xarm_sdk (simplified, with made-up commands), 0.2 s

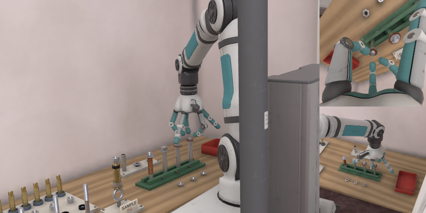R 425 -256 938, 1 0 -100, 100 -7 1, 32, tips 0 -24 133, 111 -36 131, 14 19 133, -14 19 133, -113 -37 129. Camera -417 850 1337, 65 -73 -20, -76 -65 -5
arm.set_servo_cartesian([425.2, -256.0, 937.8, 179.7, -0.3, 86.2])
arm.set_gripper_position(170)
arm.move_thumb(0.0, -23.9, 132.8)
arm.move_index(110.9, -35.9, 131.0)
arm.move_middle(13.9, 19.1, 132.6)
arm.move_ring(-14.0, 19.2, 132.7)
arm.move_little(-112.6, -36.8, 129.4)

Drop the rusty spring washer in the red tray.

arm.set_servo_cartesian([424.9, -256.1, 935.6, 179.7, -0.3, 86.2])
arm.set_gripper_position(168)
arm.move_thumb(0.0, -23.4, 132.3)
arm.move_index(113.4, -36.7, 128.4)
arm.move_middle(13.5, 19.0, 132.4)
arm.move_ring(-13.9, 19.0, 132.4)
arm.move_little(-112.7, -36.8, 129.3)
